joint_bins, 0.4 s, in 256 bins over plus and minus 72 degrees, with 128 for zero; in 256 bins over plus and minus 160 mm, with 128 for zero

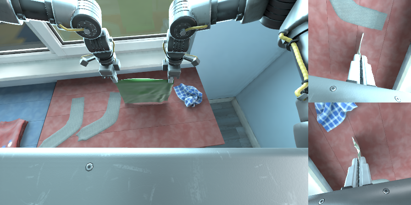R joints 102 10 -112 98 -69 9 88, 507 -80 1066, 0 0 -100, -100 0 0, 3. L joints 105 25 -116 107 -67 7 81, 507 190 1067, 0 0 -100, 100 0 0, 3. Torso joints 873. Base. Head 0 61. Camera 116 0 1550, 48 0 -88, 0 -100 0

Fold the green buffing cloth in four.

115 128 125 147 131 108 145 0 115 130 125 147 131 106 143 1 128 128 128 128 128 128
